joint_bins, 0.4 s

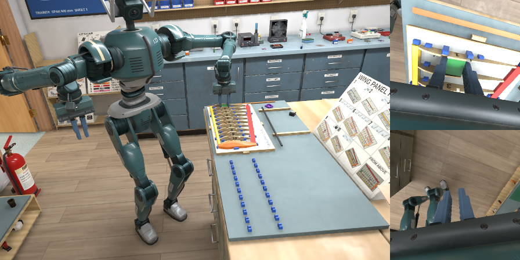R joints 68 92 -56 114 -84 100 32, 339 -442 195, 1 0 -100, -16 -99 -1, 14. L joints 77 68 -92 125 -102 81 16, 357 270 49, 1 0 -100, 66 75 0, 29. Torso joints 422. Base. Camera 1190 -706 637, -64 59 -49, 70 71 -6

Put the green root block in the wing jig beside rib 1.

128 128 128 128 128 128 128 33 128 128 128 128 128 128 128 102 128 128 128 128
